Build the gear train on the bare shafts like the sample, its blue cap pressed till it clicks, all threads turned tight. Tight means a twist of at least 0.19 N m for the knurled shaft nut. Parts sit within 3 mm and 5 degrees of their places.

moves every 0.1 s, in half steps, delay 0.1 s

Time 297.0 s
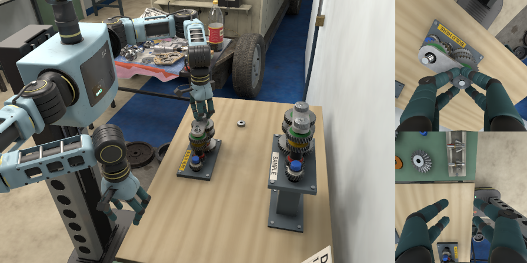C537 R448664394500600500403500523043t519470631i519529631m481530631r481470631e374612377 L495664500500600500463500593000t521506628i519491630m481490629r481515630e482610576

Lt498522503i500481501m500482502r500513501
Lt498522503i500480501m500480502r500514501
Lt499511501
Lt499503500i500494500m500494500r500505500
Li500499500m500499500r500501500
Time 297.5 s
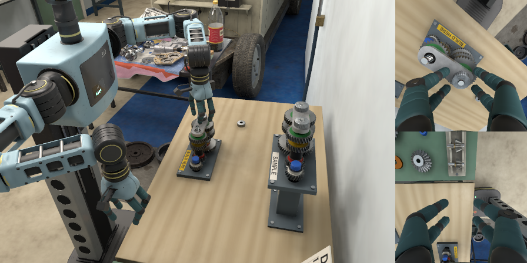C537 R448664394500600500403500523043t519470631i519529631m481530631r481470631e374612377 L495664500500600500463500593042t519530631i519471631m481471631r481529631e482609576

Lt500499500m500501500
L498494503
L496482505
L498462506
L506450512498494499500
L520452527500480500500
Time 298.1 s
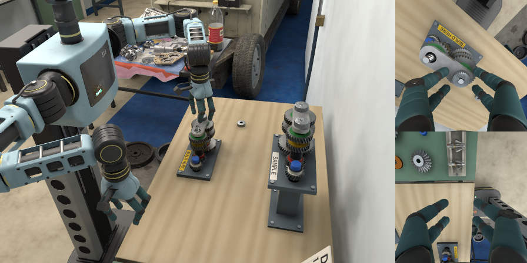C537 R448664394500600500403500523043t519470631i519529631m481530631r481470631e374612377 L495663500500600500463500593041t519529631i519471631m481471631r481529631e482609576

L537472544500460500500
L556502560500436500500
L564528568500418500500
L563546570500408500500
L560552568500404500500
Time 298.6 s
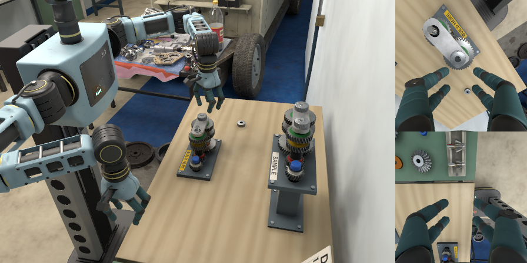C537 R448664394500600500403500523043t519470631i519529631m481530631r481470631e374612377 L503658508500600500438500579041t519529631i519471631m481471631r481529631e480607581

L554556561500402500500
L551554559501402498500
L551554556501402498500
L550554558501402498500
L551554556500402497500
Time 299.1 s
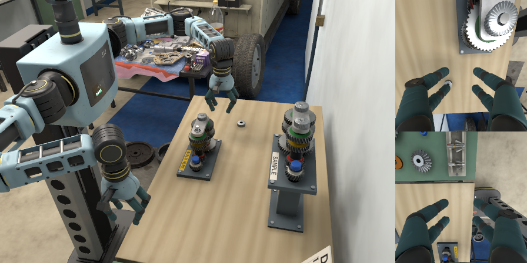C537 R448664394500600500403500523043t519470631i519529631m481530631r481470631e374612377 L514669520500600500403500523041t519529631i519471631m481471631r481529631e478612587

L551554556500402497500e493514513
L554556559500402497500
L556560563500402500500
L559568565500404500500
L558572564501412498500
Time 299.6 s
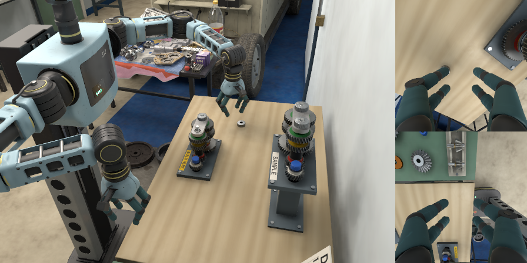C537 R448664394500600500403500523043t519470631i519529631m481530631r481470631e374612377 L525680531500600500410500457041t519529631i519471631m481471631r481529631e477616590

L544572552501432498500
L529560535500456497500
L515540521500478497500
hold
L502508504
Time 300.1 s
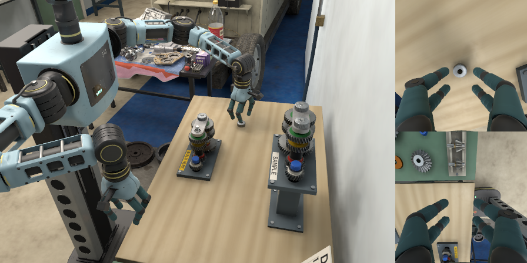C537 R449664395500600500403500523043t519470631i519529631m481530631r481470631e374612377 L534693540500600500437500423041t519529631i519471631m481471631r481529631e477621589

L499502502
hold
hold
L498518499t500496500i500503500m500504500r500496500
L500536497t500495500i500505500m500505500r500495500
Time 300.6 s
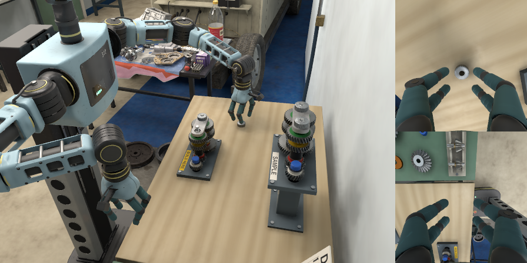C537 R448664395500600500403500523043t519470631i519529631m481530631r481470631e374612377 L534694540500600500437500422041t519529631i519471631m481471631r481529631e477621588

L500544497t500495500m500505500r500495500
L500540497t500495500i500505500m500505500r500495500
Lt500495500i500504500m500505500r500495500
Lt500495500i500504500m500505500r500495500
L499504502t500495500i500504500m500505500r500495500
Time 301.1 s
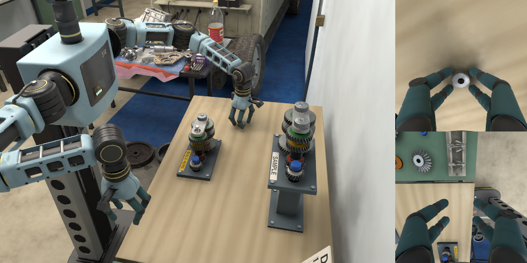C537 R449664394500600500403500523043t519470631i519529631m481530631r481470631e374612377 L534701540500600500437500422027t519521631i519478631m481478631r481522631e477624586

Lt500495500i500504500m500505500r500495500
L499500502t500495500i500504500m500505500r500495500
Lt500495500i500504500m500505500r500495500
Lt500495500i500504500m500505500r500495500
Lt500495500i500504500m500500499r500501500
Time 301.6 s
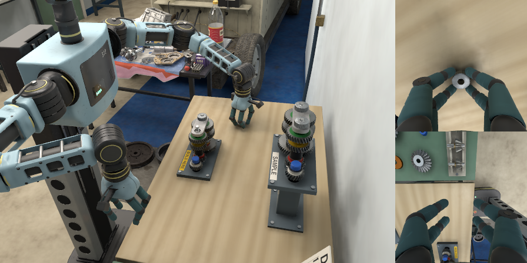C537 R448664395500600500403500523043t519470631i519529631m481530631r481470631e374612377 L534701540500600500437500422014t519514631i519483631m481484631r481516631e477625586

Lt500498499i500502500m500504499r500497499
Lt500495497i500507497m500510496r500491496
Lt500493496i500510496m500513495r500487495
Lr500489496
Li500509497m500512496
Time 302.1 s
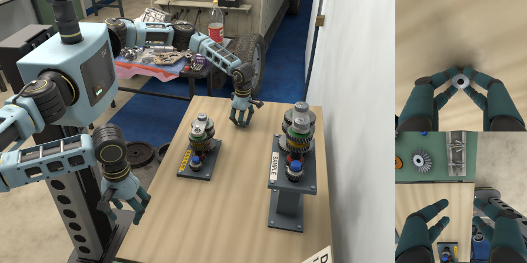C537 R448664395500600500403500523043t519470631i519529631m481530631r481470631e374612377 L535701540500600500437500422008t519511630i519486630m481486631r481512630e477625586

L497496500
L497480500r500491496
L498460499500498500500
L495426489500486500500
L493398475500470500500
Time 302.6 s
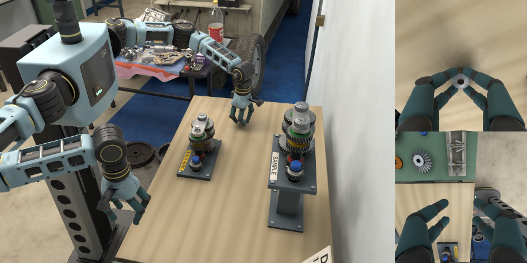C537 R448664395500600500403500523043t519470631i519529631m481530631r481470631e374612377 L534698540500600500438500422007t519510630i519487630m481487631r481512630e477624587

L485384449500448500500t499493498i500510496m500513495r500489496
L478386425500428500500t499492497i500512495m500514494r500487495
L471402403500414500500t499491496i500513494m500516493r500486494
L468422393500406500500
L465438388499402502500e524472436
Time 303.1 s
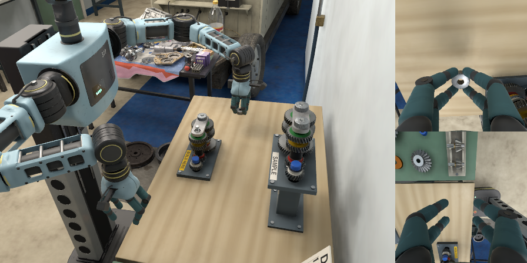C537 R448664395500600500403500523043t519470631i519529631m481530631r481470631e374612377 L532679529501600500468500405007t519510630i519487630m481487631r481511630e479617585

L458450391499400502500e522480432
L450454395499400502500e517478438
L441454401500400500500
L431456408500400500500
L419456414500400500500
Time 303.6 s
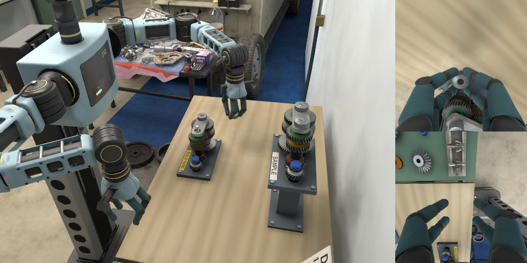C537 R448664394500600500403500523043t519470631i519529631m481530631r481470631e374612377 L522668506500600500540500408006t519509630i519487630m481488631r481511630e483612573

L407454421500400500500
L395454427499400502500
L387452431499406502500
L386454435499414502500
L403470447500434500500
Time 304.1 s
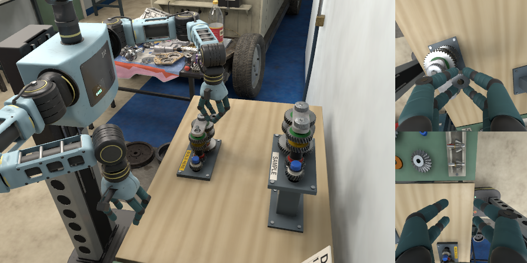C537 R448664394500600500403500523043t519470631i519529631m481530631r481470631e374612377 L503659490500600500588500453006t519509630i519487630m481488631r481511630e484608565

L425486461500456500500
L453496476500476500500
L475500490
L488500499499496502500
hold
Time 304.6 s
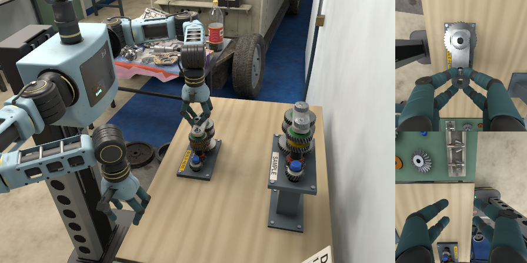C537 R448664394500600500403500523043t519470631i519529631m481530631r481470631e374612377 L492656483500600501597500477006t519509630i519487630m481488631r481511630e484606559

hold
hold
L499506502
L500512503
L503518502
L503518502
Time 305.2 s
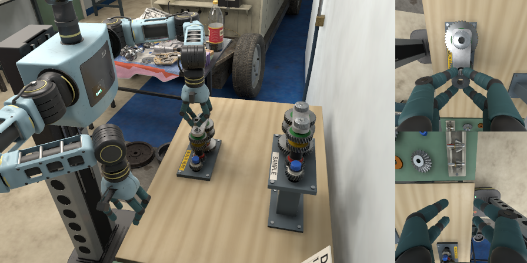C537 R448664394500600500403500523043t519470631i519529631m481530631r481470631e374612377 L491657483500600500597500477006t519509630i519487630m481488631r481511630e484607559

L502514501
L497508500
L494504501
L493500503
L494500505
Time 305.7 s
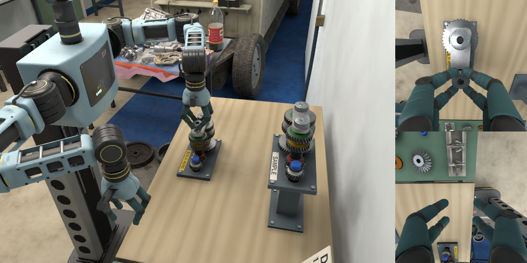C537 R448664394500600500403500523043t519470631i519529631m481530631r481470631e374612377 L492660483500600500597500477006t519510630i519487630m481488631r481511630e484608559

L497500508
L500500507
L502500504
L503500502
L502500501
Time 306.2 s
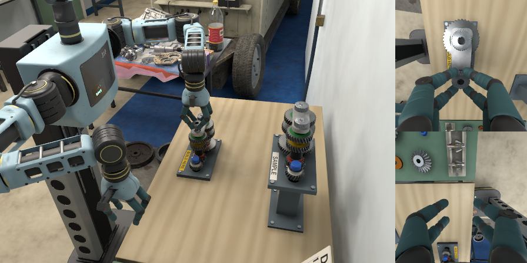C537 R448664394500600500403500523043t519470631i519529631m481530631r481470631e374612377 L491660483500600500597500477006t519509630i519487630m481488631r481511630e484608560

L500504503
L499508502
L498512503
L498512503
L498508503
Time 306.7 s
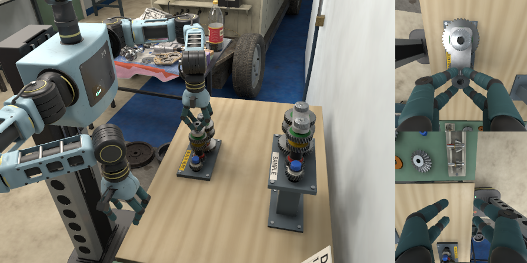C537 R448664394500600500403500523043t519470631i519529631m481530631r481470631e374612377 L492661483500600500597500477006t519509630i519487630m481488631r481511630e484609559

hold
hold
L500500503500542500500
L500500503500584500500
L499500502500620500500
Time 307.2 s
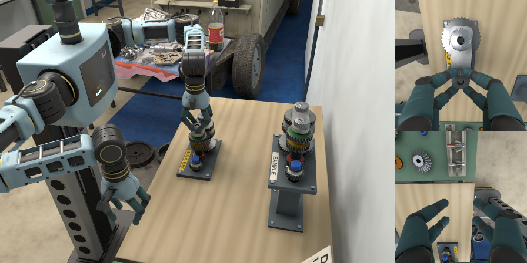C537 R448664394500600500403500523043t519470631i519529631m481530631r481470631e374612377 L491662483500600500596501473006t519509630i519487630m481488631r481511630e484609560

L500500503498634499500
L500500503498638499500
L499500504498640499500
L499500504501640498500
L500500503501640498500
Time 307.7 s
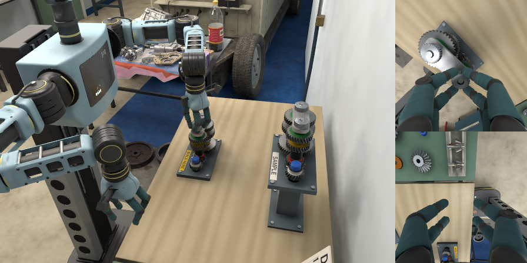C537 R448664394500600500403500523043t519470631i519529631m481530631r481470631e374612377 L491662483499600500542500409006t519509630i519488630m481488631r481511630e484610560

L500500503500640500500
L500500503498640499500
L500500503498640499500
L500500503498640499500
L500498503500640500500
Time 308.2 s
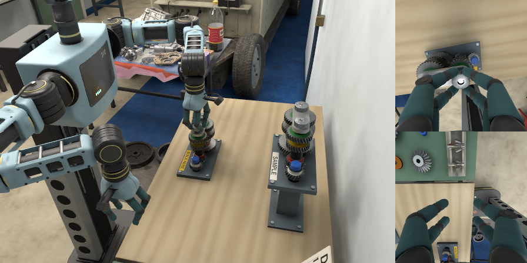C537 R448664394500600500403500523043t519470631i519529631m481530631r481470631e374612377 L491663483500600500450500413006t519509630i519488629m481488631r481511630e484610559

L500498503500640500500
L500498503500640500500
L500498503498640499500
L500498503497640500500
L500498503499640502500
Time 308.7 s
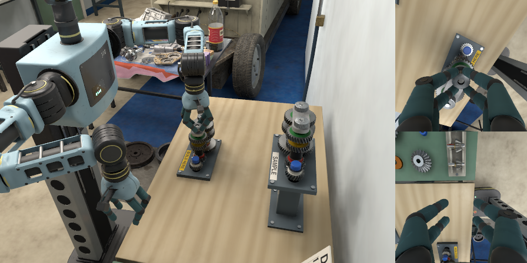C537 R448664394500600500403500523043t519470631i519529631m481530631r481470631e374612377 L491663483500600501400500490006t519510630i519488629m481488631r481511630e484610559

L500498503500640500500
L500498503500640500500
L500498503500640500500
L500498503500634500500
L500498503500598500500
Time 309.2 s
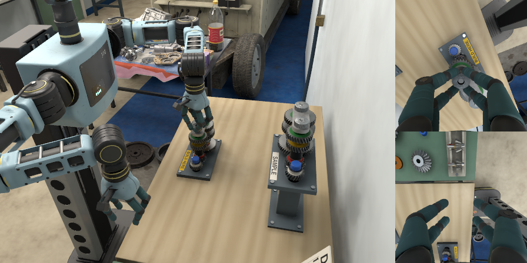C537 R448664394500600500403500523043t519470631i519529631m481530631r481470631e374612377 L491663483500600500434500575006t519510630i519488629m481489630r481511630e484611560

L500498503499558502500
hold
hold
hold
hold
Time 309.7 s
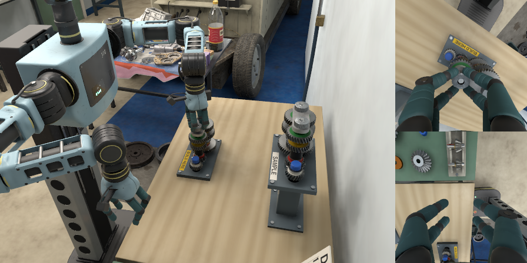C537 R448664394500600500403500523043t519470631i519529631m481530631r481470631e374612377 L491663483500600500473500596006t519510630i519488629m481489630r481511630e484611560

L500498503498496499500t499493497i500510496m500512494r500488495
L500498503498494499500t499500500i500503499m500504498r500496498
L500498503498492499500t499508501i500495501m500495500r500505500
L500498503500484500500t499510501i500493501m500492500r500509501
L500498503500448500500t499510501i500492502m500492501r500509501
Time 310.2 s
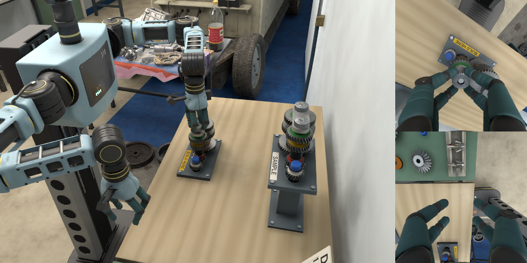C537 R448664394500600500403500523043t519470631i519529631m481530631r481470631e374612377 L491663483500600500471500596011t519513630i519486630m481486630r481513630e484611560

L499498502500408500500t499507501i500493501m500493501r500507501
L499500502500376500500t500502501m500497501r500503501
L497498500500360500500i500499500m500499500e500496497
L497500500500354500500t500498500i500501500r500499500
L498498503500352500500m500501500
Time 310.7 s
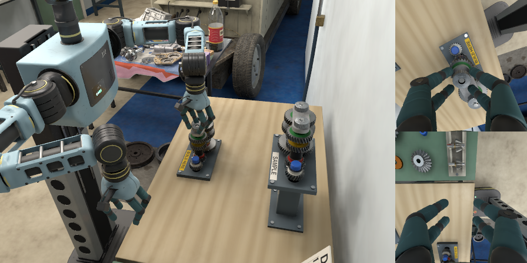C537 R448664394500600500403500523043t519470631i519529631m481530631r481470631e374612377 L492663483500600500417500556027t518521632i519478631m481479631r481521631e484611560

L498500503498352499500
L498498503498352499500
L499498502500352500500
L499498502500352500500
L499500502500352500500
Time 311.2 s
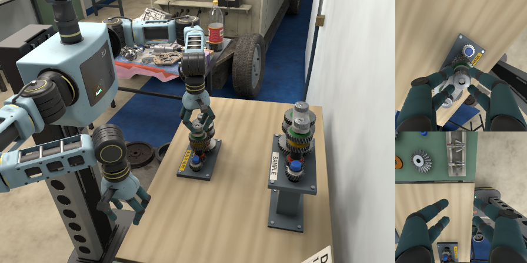C537 R448664394500600500403500523043t519470631i519529631m481530631r481470631e374612377 L492663483500600500408500460024t518520631i519480631m481480631r481520631e484611560

L498500503500352500500
L498500503500352500500e499490502
L498498503500352500500
L498498503500352500500
L498500503500352500500
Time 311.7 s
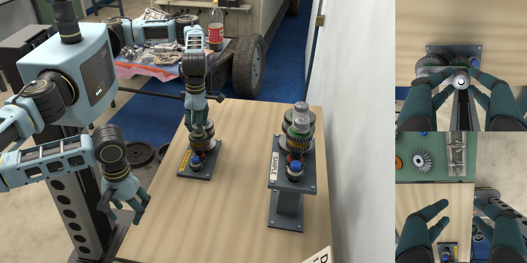C537 R448664394500600500403500523043t519470631i519529631m481530631r481470631e374612377 L492663483500600500485500401024t518520631i519480631m481480631r481520631e484610560

L499500502500352500500
L499498502500352500500
L499498502500350500500
L499498502500352500500
L498500503500352500500
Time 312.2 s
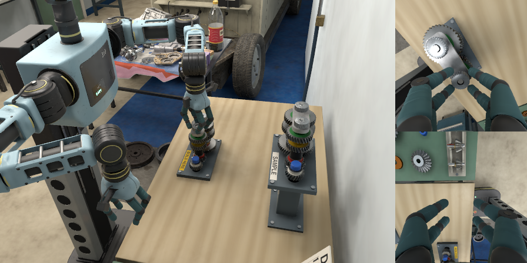C537 R448664394500600500403500523043t519470631i519529631m481530631r481470631e374612377 L492663483500600500576500435024t518520631i519480631m481480631r481520631e484609560

L498500503500352500500
L498500503500352500500
L499498502500352500500
L499498502500352500500
L499498502500352500500
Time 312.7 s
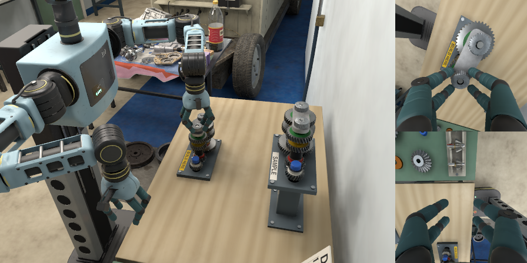C537 R448664394500600500403500523043t519470631i519529631m481530631r481470631e374612377 L492663483500600500596500529024t518520631i519480631m481480631r481520631e484609560

L498498503500352500500
L498500503500358500500
L498500503500396500500
L499500502499440502500
hold
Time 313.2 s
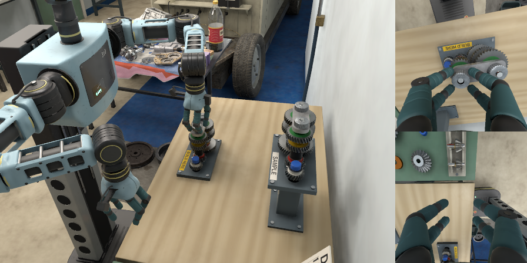C537 R448664394500600500403500523043t519470631i519529631m481530631r481470631e374612377 L492663483500600500536500593024t518520631i519480631m481480631r481520631e484609560

L499498502
L498498503500498500500
hold
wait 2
L499500502500502500500t500494500i500505500m500506500r500495500
L499500502500506500500
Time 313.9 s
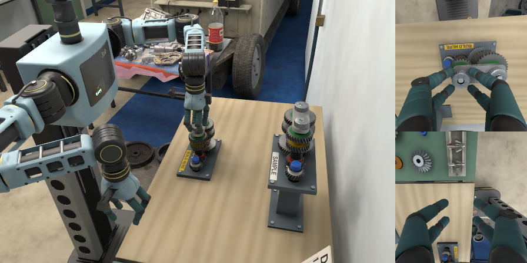C537 R448664394500600500403500523043t519470631i519529631m481530631r481470631e374612377 L492663483500600500530500595024t518520631i519480631m481480631r481520631e484609560

Lt500494500i500505500r500495500
L498500503500514500500t500499500i500505500m500506500r500495500
L499500502498550499500t500500499i500501500m500506500r500495500
L499500502498592499500m500501500r500495500
L498500503500626500500t500497499i500502499m500502499r500499499
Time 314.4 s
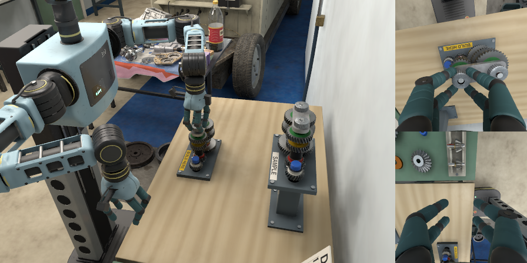C537 R448664394500600500403500523043t519470631i519529631m481530631r481470631e374612377 L492663483500600500544500590015t518516631i519484632m481487632r481513631e484609560

L498498503500640500500t500493498i500510497m500507497r500493497
L498498503500646500500t500490497i500516494m500514494r500488494
L498498503500648500500t500489496i500519492m500517492r500484493
L499498504500648500500
L499498504500648500500i500518492r500488495
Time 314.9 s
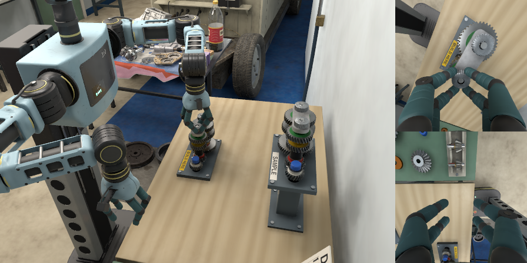C537 R448664394500600500403500523043t519470631i519529631m481530631r481470631e374612377 L491663483499600500599501517011t519513631i519485631m481490631r481509630e484610560

L501498506500648500500r500489495
L501498506498648499500r500490495
L501498506498648499500
L501498506498648499500
L502498504500648500500
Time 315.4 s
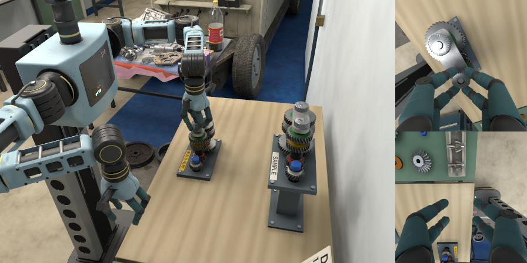C537 R448664394500600500403500523043t519470631i519529631m481530631r481470631e374612377 L491663483500600500567500425011t519513631i519486631m481490630r481509630e484610559

L502498504500648500500
L502496504500648500500
L503496502498648499500
L503496502498648499500
L503496502498648499500
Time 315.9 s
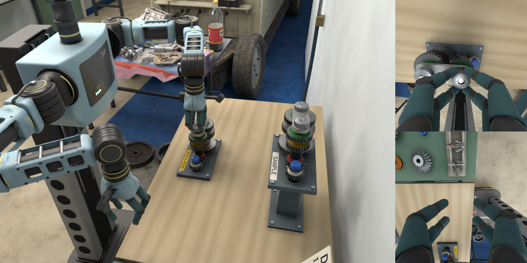C537 R448664394500600500403500523043t519470631i519529631m481530631r481470631e374612377 L491663483500600501472500404011t519513631i519486631m481490630r481509630e484611559

L503496502500648500500
L503496500500648500500
L503496500500648500500i501518492m501513494r501489495
L502496501500648500500
L500496500500648500500
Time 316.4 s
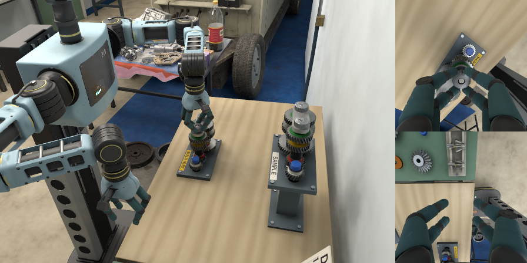C537 R448664395500600500403500523043t519470631i519529631m481530631r481470631e374612377 L491663484500600500404500472010t519513631i519486631m481491630r481509630e484611560

L500496500500650500500
L500496500500650500500
L500496500499648502500
L499496502499648502500
L497496500500640500500
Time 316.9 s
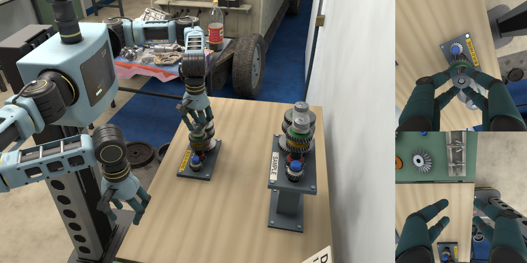C537 R448664394500600500403500523043t519470631i519529631m481530631r481470631e374612377 L492663483500600500426500567011t519513631i519486631m481491630r481509630e484611560

L497496500498604499500
L497496500498560499500i501517492m501512494r501489495
hold
L498496503500508500500t499493498i501513495m501507497r501494498
Li501513494m501507497r501494498
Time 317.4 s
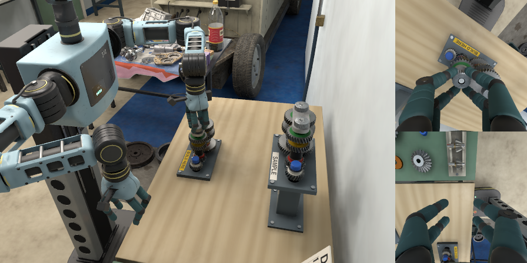C537 R448664394500600500403500523043t519470631i519529631m481530631r481470631e374612377 L492663483500600500472500596011t519513631i519486631m481491630r481509630e484611560

Li501513494m501507497r501494498
Lt498492497i501513494m501508497r501493497
L498496503t499496499i501507498m501504499r501497499
L498496503500496500500t501500500i500500501m500501500r500499500
L498496503500494500500t500502500i500498500m500498500r500502500
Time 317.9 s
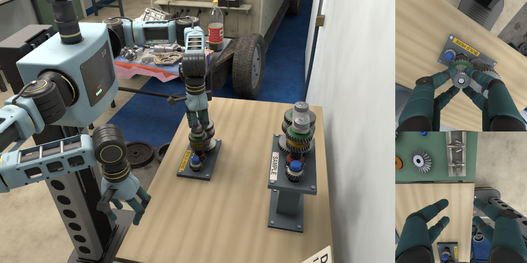C537 R448664394500600500403500523043t519470631i519529631m481530631r481470631e374612377 L492663483500600500473500596012t519514631i519486631m481490631r481510630e484611560

L498498503500492500500t500504500i500496500m500496500r500504500
L496498502498470499500t499507499i500494499m500491499r500509500
L496498502498430499500i500494499m500490499r500510500
L497498500500390500500t499503500i500498500m500493500r500510501
L499500502500366500500m500497500r500504500e501496498
